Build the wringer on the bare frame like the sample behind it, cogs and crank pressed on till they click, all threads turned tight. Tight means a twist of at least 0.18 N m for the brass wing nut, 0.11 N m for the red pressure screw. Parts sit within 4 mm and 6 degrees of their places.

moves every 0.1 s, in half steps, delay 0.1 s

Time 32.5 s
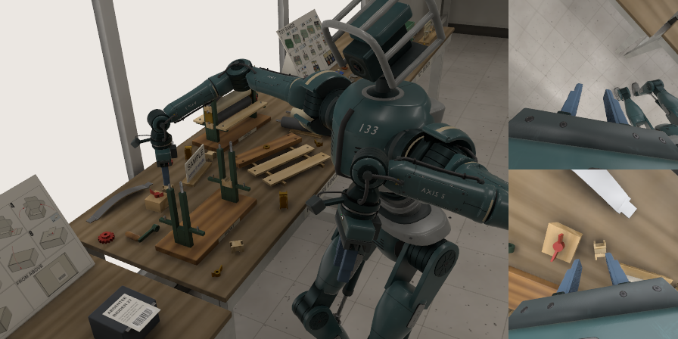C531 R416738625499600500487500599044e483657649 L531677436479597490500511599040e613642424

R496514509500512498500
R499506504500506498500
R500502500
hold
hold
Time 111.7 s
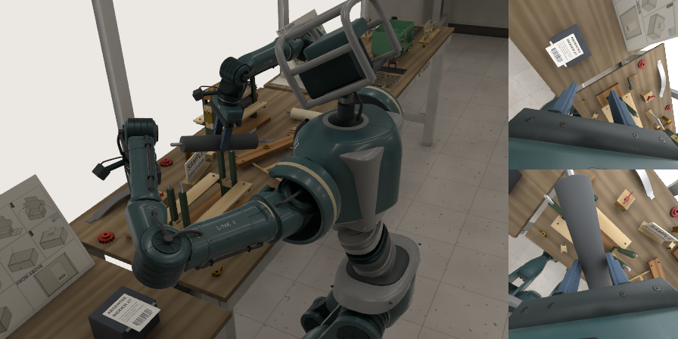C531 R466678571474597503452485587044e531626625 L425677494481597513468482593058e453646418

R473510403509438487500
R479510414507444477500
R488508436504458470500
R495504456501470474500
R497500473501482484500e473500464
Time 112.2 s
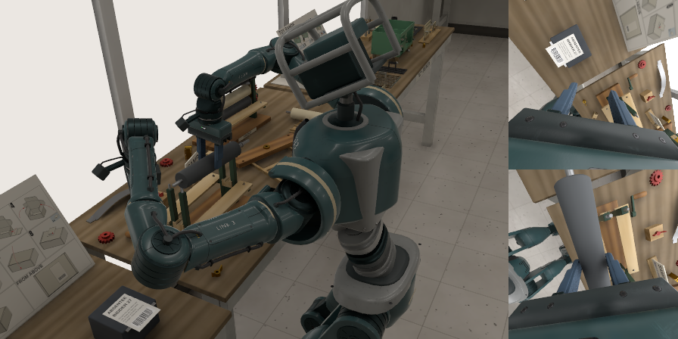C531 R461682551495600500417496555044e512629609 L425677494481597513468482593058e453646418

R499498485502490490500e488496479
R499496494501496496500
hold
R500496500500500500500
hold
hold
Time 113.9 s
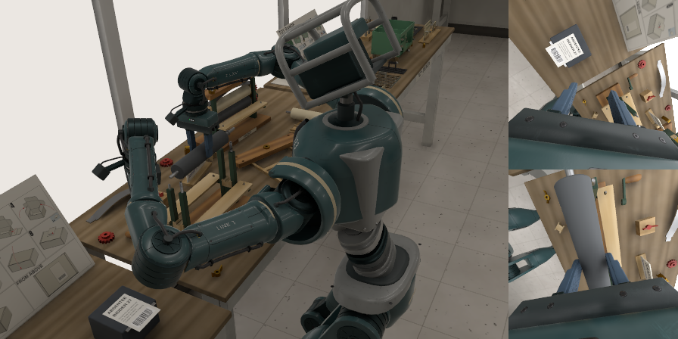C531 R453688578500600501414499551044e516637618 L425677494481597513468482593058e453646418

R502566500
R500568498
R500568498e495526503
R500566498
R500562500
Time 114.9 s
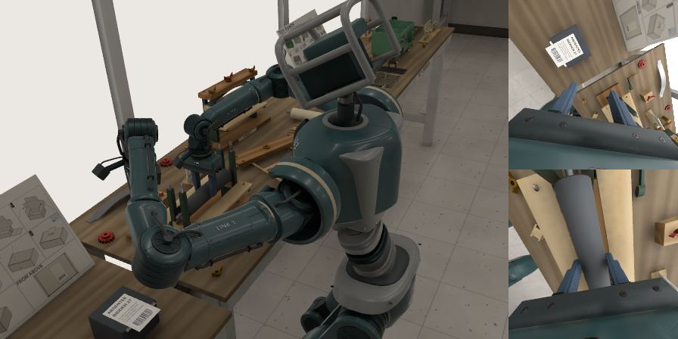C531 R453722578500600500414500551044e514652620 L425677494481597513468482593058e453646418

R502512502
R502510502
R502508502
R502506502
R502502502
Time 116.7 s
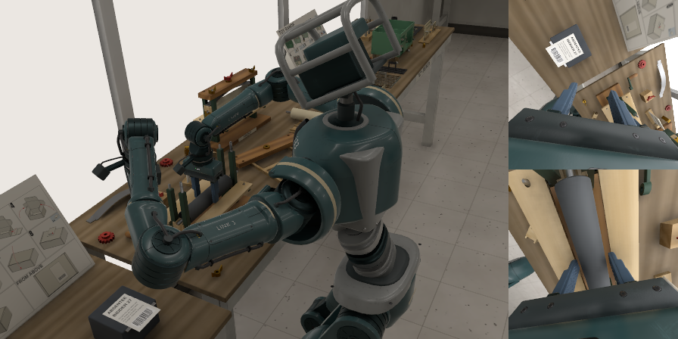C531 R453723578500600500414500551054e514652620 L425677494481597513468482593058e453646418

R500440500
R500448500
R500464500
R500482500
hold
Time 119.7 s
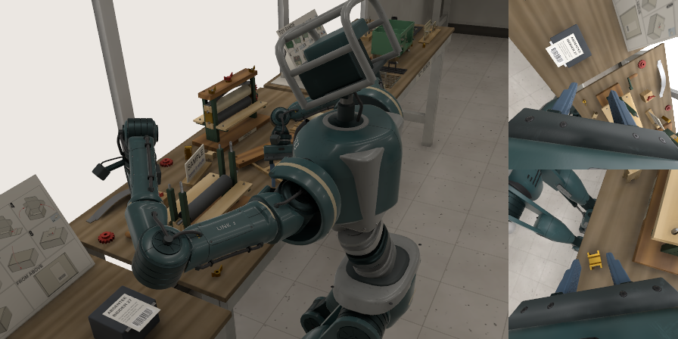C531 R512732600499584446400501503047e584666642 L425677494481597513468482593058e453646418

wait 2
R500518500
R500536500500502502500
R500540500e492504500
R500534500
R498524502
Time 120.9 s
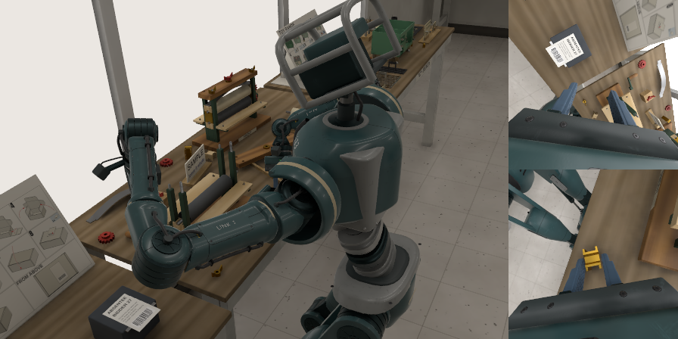C531 R512742600498584446400500503025e582668643 L425677494481597513468482593058e453646418

hold
R500496500
R500482500
R500466500
R500460500
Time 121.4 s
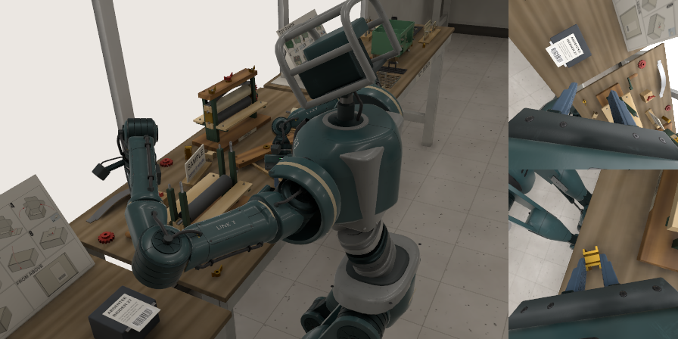C531 R512739600498584447400500503025e583667643 L425677494481597513468482593058e453646418

R500464500
R500480500
hold
R500498500498500500500
hold
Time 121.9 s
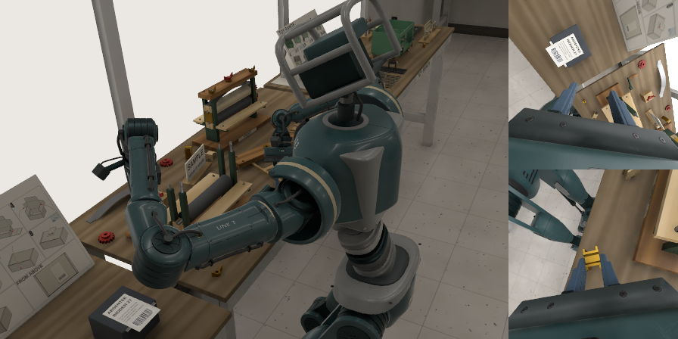C531 R512734600498584446400500503025e584666642 L425677494481597513468482593058e453646418

hold
R496472501502506498500
R490442500505514497500
R484410501507520495500
R481390502507524493500
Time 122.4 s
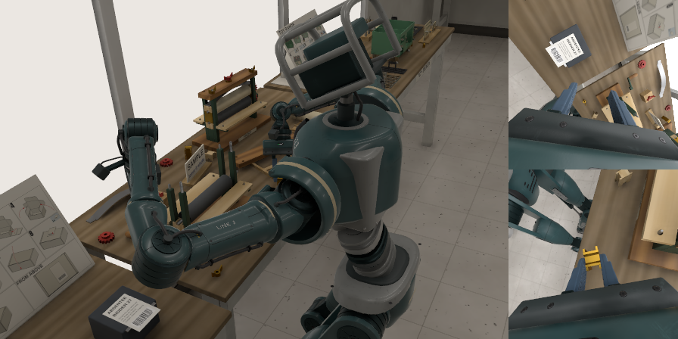C531 R510722600495586449401502513025e585663642 L425677494481597513468482593058e453646418

R479378502507528493500
R480376500507530493500
R478376500509530494500e481460502
R475376501509530494500e475452503
R473384503509536494500e465454501
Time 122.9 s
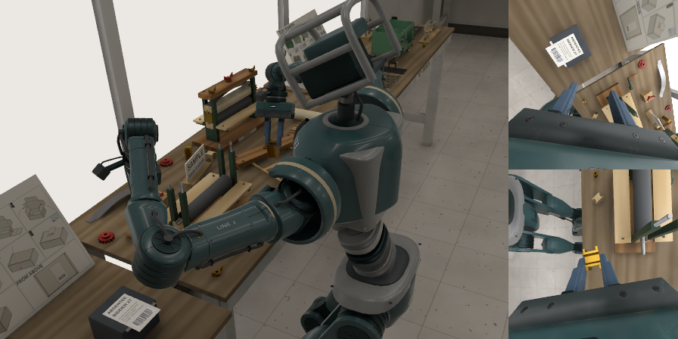C531 R504688601487591460409505540025e582653643 L425677494481597513468482593058e453646418

R469400502511544494500
R456434503513560495500
R446470505515574497500
R442492506512580500500
R442498506509584506500
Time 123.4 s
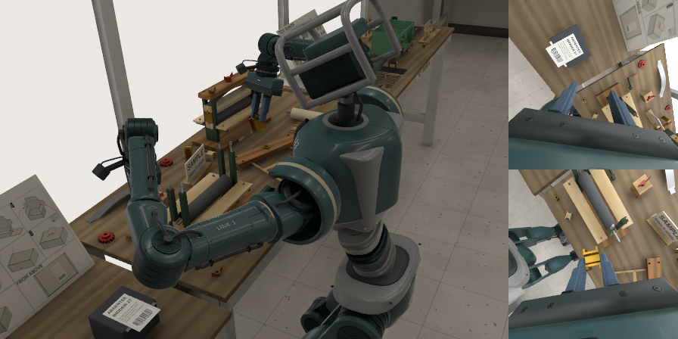C531 R491673602473595483447500585025e571643642 L425677494481597513468482593058e453646418

R442500505508584512500
R444502505505582515500e457470489
R446508505502580519500
R450514504501574523500
R456518503500564522500
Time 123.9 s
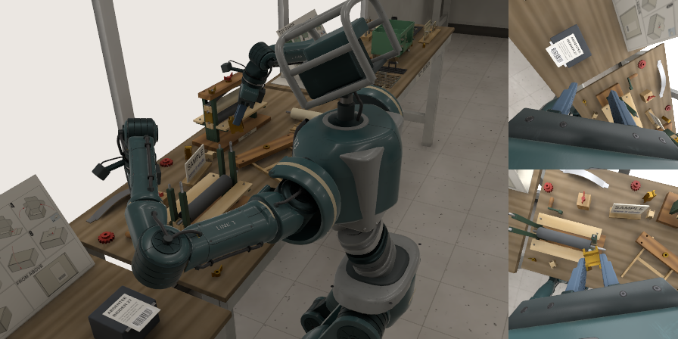C531 R476675603457589514520494598025e559637640 L425677494481597513468482593058e453646418

R465518503498552520500
R475514503499538516500
R483508503500524510500
R492504500499514504500
R498502500500508502500
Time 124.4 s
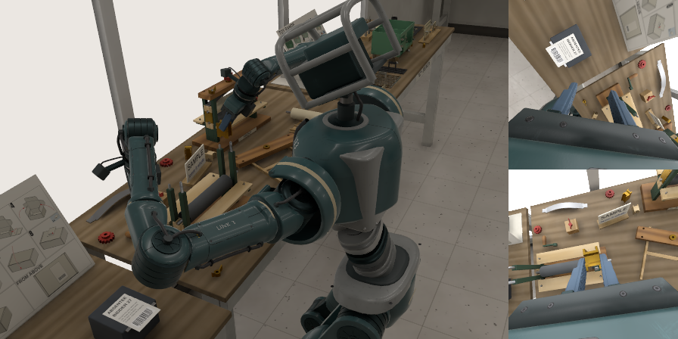C531 R469679604453584528550500586025e551636638 L425677494481597513468482593058e453646418

hold
R500498500
hold
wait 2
R500518500
R500538500
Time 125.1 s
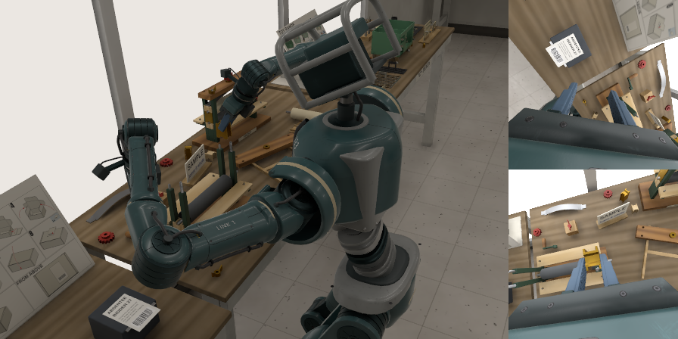C531 R469679604453583528551500586025e551637639 L425677494481597513468482593058e453646418

R502542500
R502536500e503510505
R500524500
R500512498
R500504498
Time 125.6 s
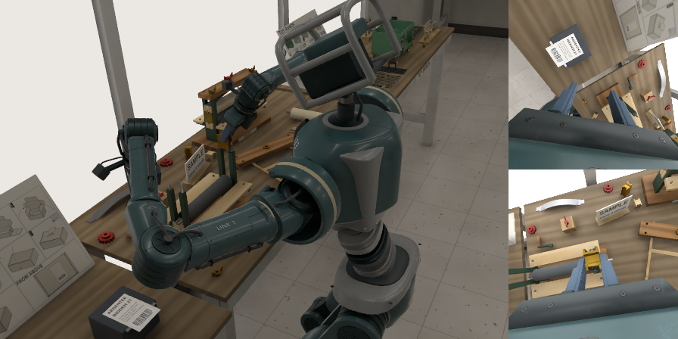C531 R469689604453584528551500586025e550640639 L425677494481597513468482593058e453646418

hold
R500498500
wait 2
R500500500500498502500
R502502500
R502504500
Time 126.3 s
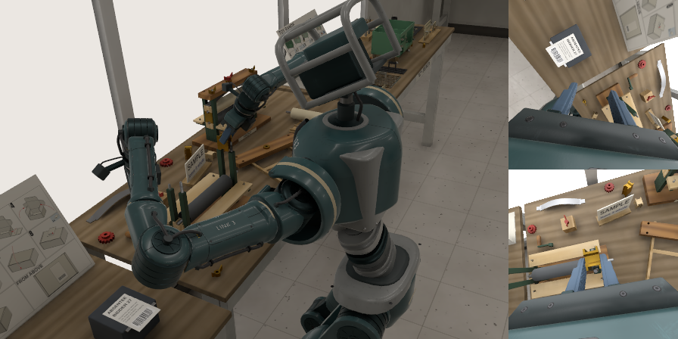C531 R469689604452583527551501586025e551641640 L425677494481597513468482593058e453646418

R500506500
R500508498
R500506498
hold
R500500500
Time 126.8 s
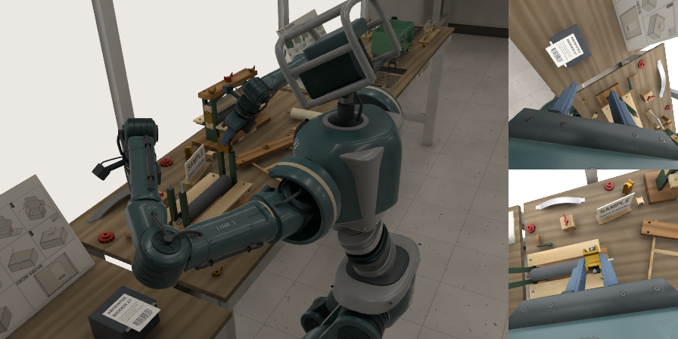C531 R469691604452583527551501586025e551641640 L425677494481597513468482593058e453646418

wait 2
R502516502
R502534502
R502548502
R502554502
R502558502
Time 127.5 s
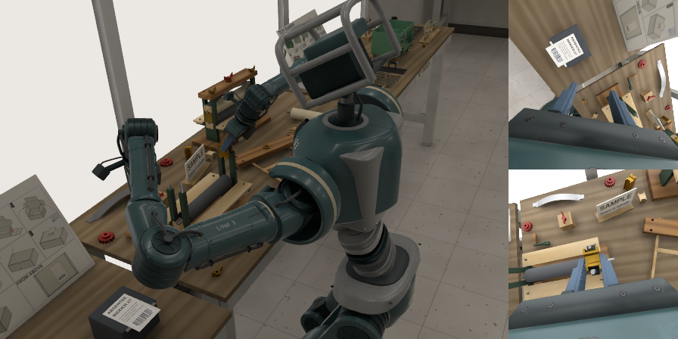C531 R469699604452583527550501586025e550647641 L425677494481597513468482593058e453646418

R502558502e492518500
R502550502e494516501
R502542502
R502532502
R502528502
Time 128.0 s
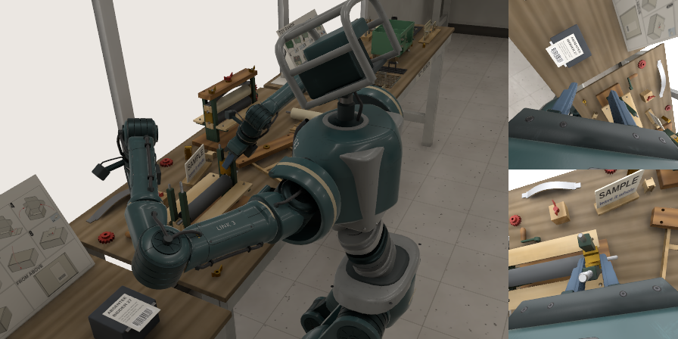C531 R469711604451583527550501586025e548651641 L425676494481597513468481593058e453646418

R501532504
R501536504
hold
hold
R501530504
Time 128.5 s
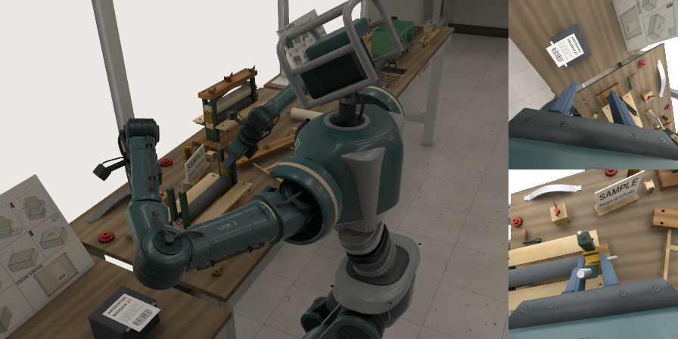C531 R470712603449582528550502586025e549652641 L425677494481597513468481593058e453646418

R501524504
R501518504
R500492502
R502482502
R502484502
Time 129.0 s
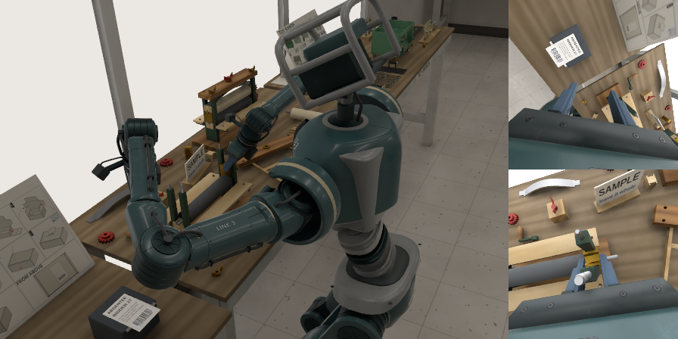C531 R470713604452583527550501586025e548652641 L425677494481597513468481593058e453646418

R501488504
R501490504
R503496505
R503502505
R503508505
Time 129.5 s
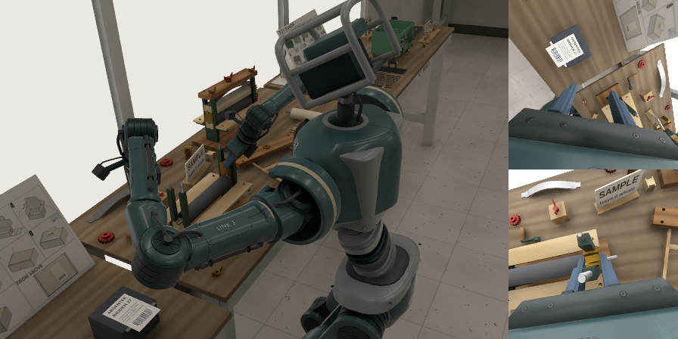C531 R469712604452583527550501586025e549652641 L425677494481597513468481593058e453646418

R503512505
R503514505
R503514505
R503512505
R503510505
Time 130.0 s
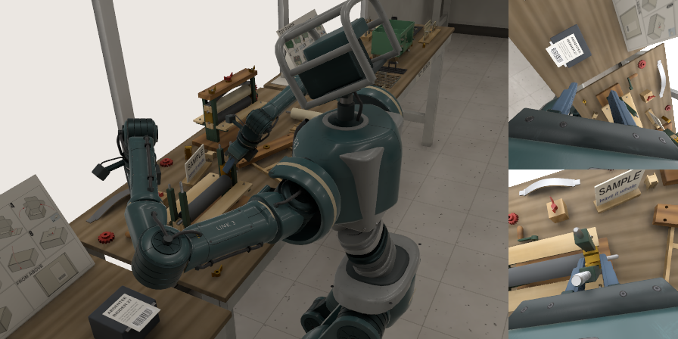C531 R470715604451583527550501587025e548654641 L425677494481597513468482593058e453646418

hold
hold
hold
R503502505502500498515
hold
hold
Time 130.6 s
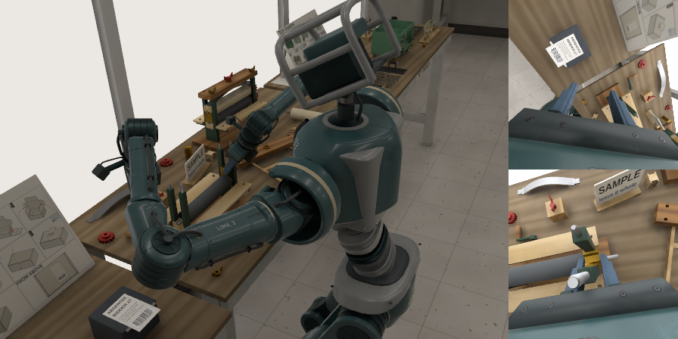C531 R470716604452583527550500587036e548654641 L425677494481597513468482593058e453646418

R500500500
R505490497e502488500
R514474493e506480499
R518454489e512474500
R514436491e514472501
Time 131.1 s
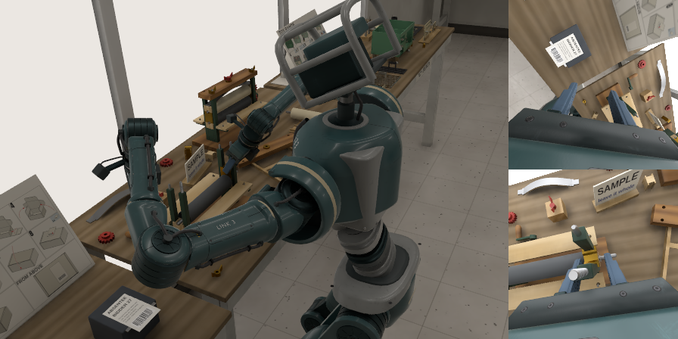C531 R472712603452583528550500587040e550650641 L425677494481597513468482593058e453646418

R507426493e511466498
R505424497e511462496
R502434500e511468496
R500448502e509476498
R500458502498500500504
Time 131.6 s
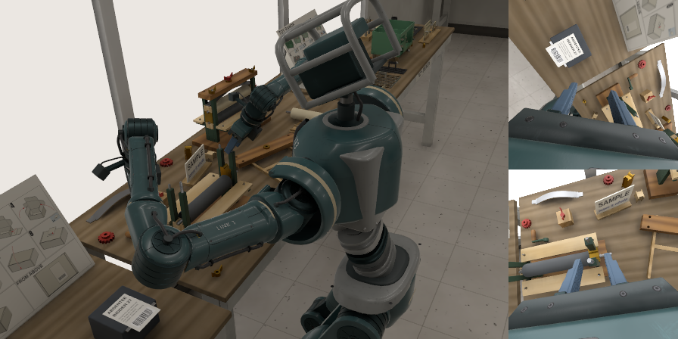C531 R474693602452583528550500587040e553642640 L425677494481597513468482593058e453646418

R503454505500500498500
R519460528504492493500
R544480564505482485500
R563496592506474479500
R571502604509470475500
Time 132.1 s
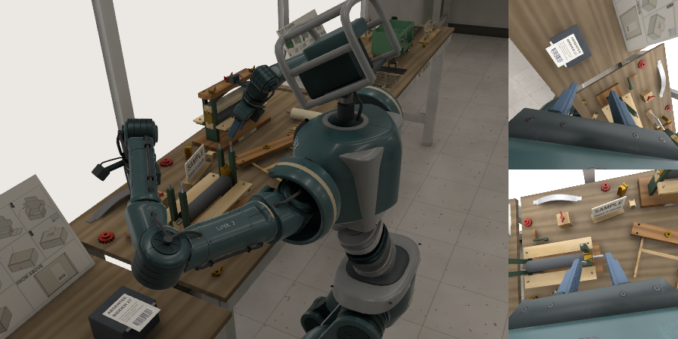C531 R480684612457586526542494591044e568642642 L425677494481597513468481593058e453646418

R571502604510470473500e592524500
R573502605510470471500e583518494
R571502604510470473500
R570500606510468473500
R572502607510468473500
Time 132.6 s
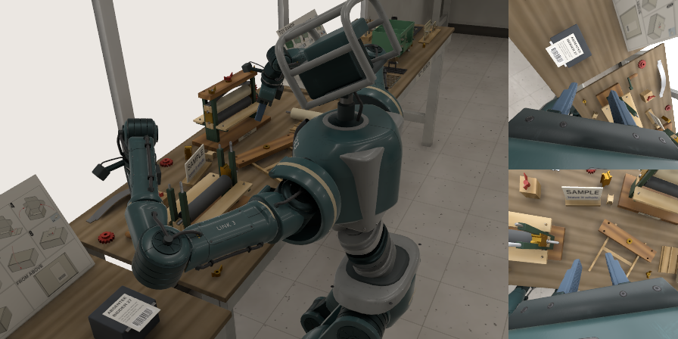C531 R500685641472593524512478597044e589649641 L425677494481597513468481593058e453646418

R571502604510470473500
R553512578508478479500
R528528542506488489500
R511534517503494496500
R501522504
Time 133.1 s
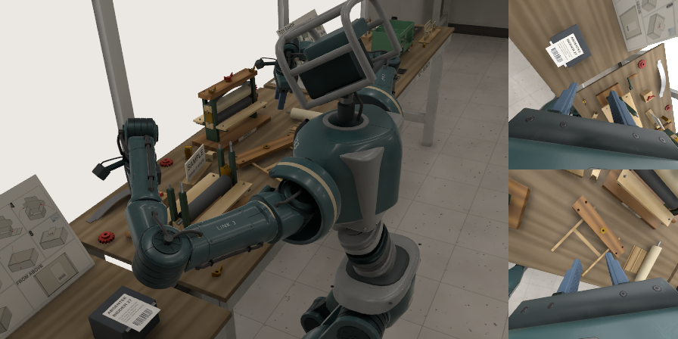C531 R513688661484595525489473596044e595652640 L425677494481597513468481593058e453646418

R500510500
R498504500
hold
hold
hold
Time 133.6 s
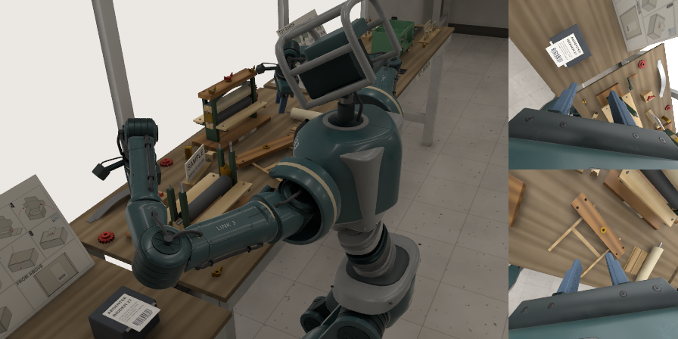C531 R514691662484595526488472595044e596653639 L425677494481597513468482593058e453646418

B500499503
B499498510
B497495521
B496493533
B495490544
B494488553
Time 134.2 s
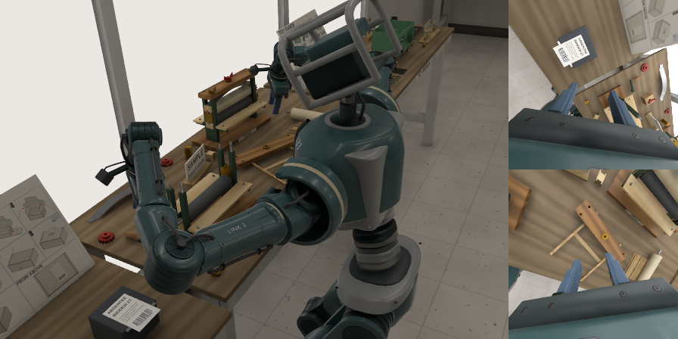C531 R504691660482595524480472594044e586653645 L429677486480597511461482590058e465646411

B493487560
B493486567
B493484572
B492483575
B492483577
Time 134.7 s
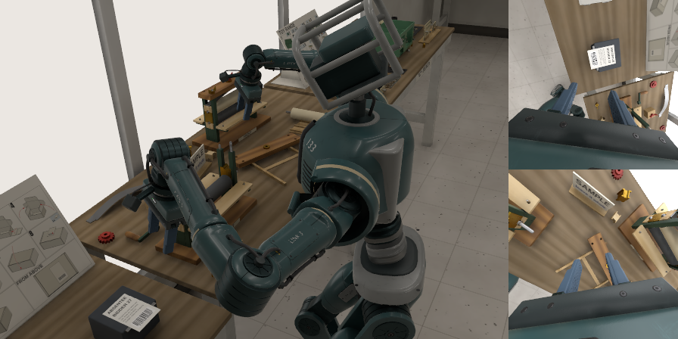C531 R476691649477595519458472586044e557653655 L446677462478597506440481578058e501646398

B492483577
B492483575
B492484572
B493485567
B494487558
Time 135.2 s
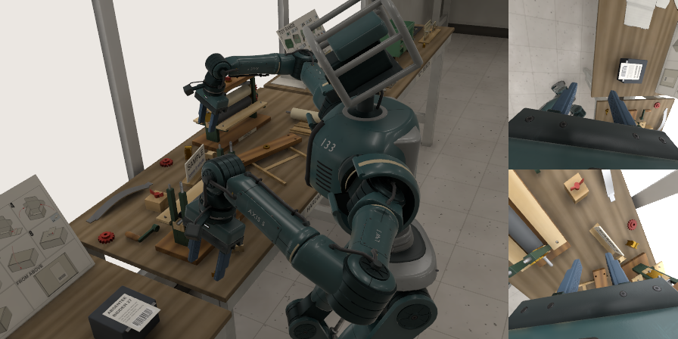C531 R448691628472595512435472571044e525653657 L472677440477597499420481558058e542646394

B495489551
B496492541
B496494531
B497496520
hold
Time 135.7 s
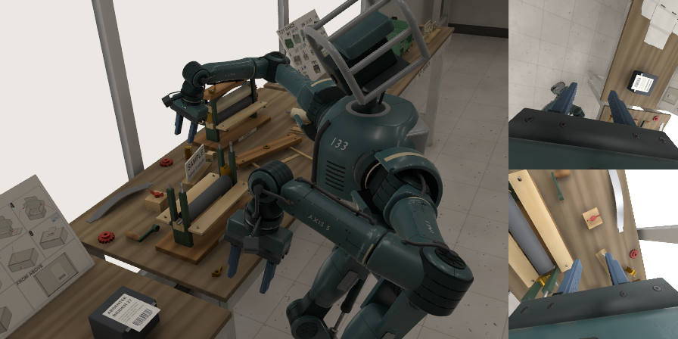C531 R435691613471595507424472559044e509653655 L489677431477597496412481544058e564646397

hold
hold
hold
hold
R494500527505494497500
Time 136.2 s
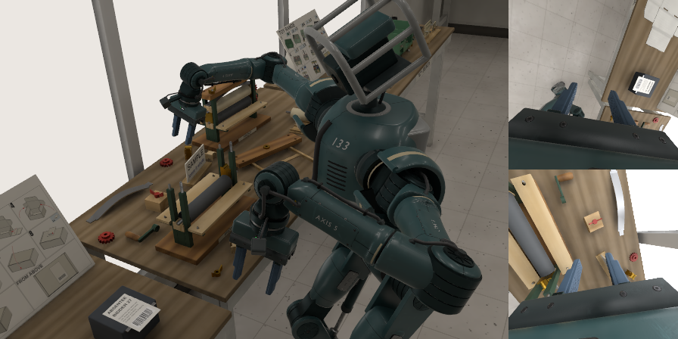C531 R435691613471595507424472559044e509653655 L490677431477597495412482543058e564646397

R486500558510486492500
R482502590513478486500
R479502612515472485500
R480500627516468483500
R484498629516468481500
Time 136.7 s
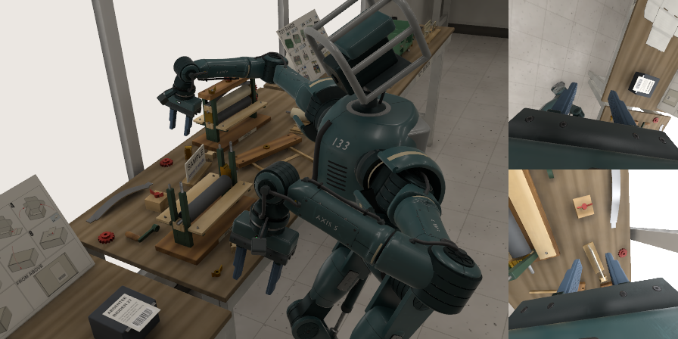C531 R431692635479597513412476541044e510654655 L490677431477597496412482543058e564646397

R491500627516470483500
R496508628516470483500
R501534616514472482500
R498562600511476486500
R496592579509482487500e487504491
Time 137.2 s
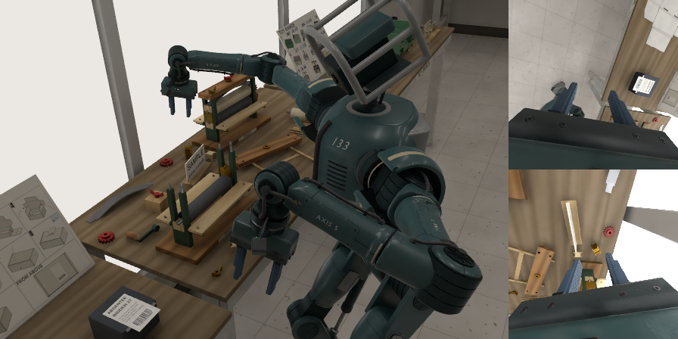C531 R429697668492597521401489513044e507655654 L490677431477597496412481543058e564646397

R494610562508486491500
R493616554506486493500
R494612548506488493500
R494590540505490495500
R494562527503492496500
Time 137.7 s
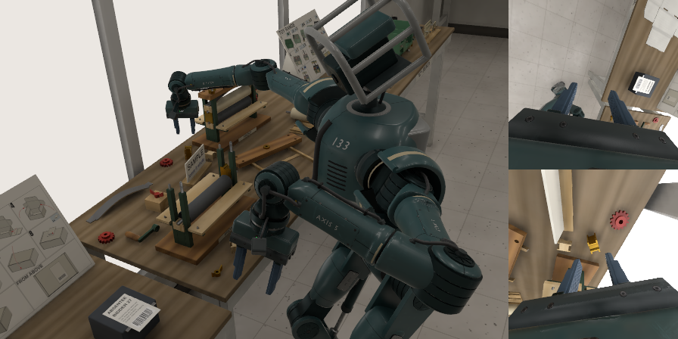C531 R428726684498597526400499499044e499659650 L490677431477597495412482543058e564646397

R497538516
R499518506
R500506502500500500500
hold
hold
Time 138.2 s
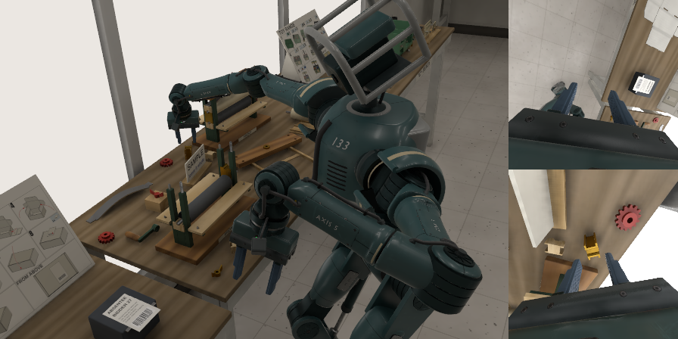C531 R428733687499596526400500497044e497661648 L490677431477597495412482543058e564646397

hold
hold
R498520500502498498500
R498538500
R500542500
R500538500
